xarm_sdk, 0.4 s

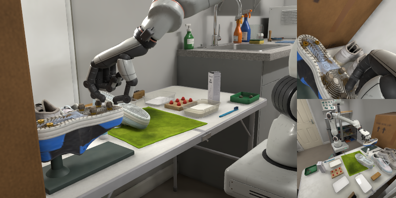R 451 348 865, 10 6 -99, 89 45 12, 8, tips 24 45 155, 25 88 156, 9 62 105, -14 57 93, -30 56 84. Base. Camera -164 844 1072, 66 -71 -24, -73 -68 -3
arm.set_servo_cartesian([450.7, 348.3, 865.3, 173.3, -0.3, 116.8])
arm.set_gripper_position(52)
arm.move_thumb(24.4, 45.4, 154.9)
arm.move_index(24.9, 88.1, 156.4)
arm.move_middle(9.3, 62.1, 105.0)
arm.move_ring(-13.6, 57.0, 93.4)
arm.move_little(-29.9, 55.6, 84.2)
base.move(0.0, 0.0, 0.0)

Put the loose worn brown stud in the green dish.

arm.set_servo_cartesian([450.5, 347.7, 865.8, 173.0, 0.3, 88.5])
arm.set_gripper_position(50)
arm.move_thumb(24.4, 45.5, 154.9)
arm.move_index(24.8, 88.5, 157.2)
arm.move_middle(9.3, 62.3, 105.3)
arm.move_ring(-13.7, 57.7, 93.0)
arm.move_little(-30.3, 55.8, 83.8)
base.move(0.0, 0.1, 0.0)
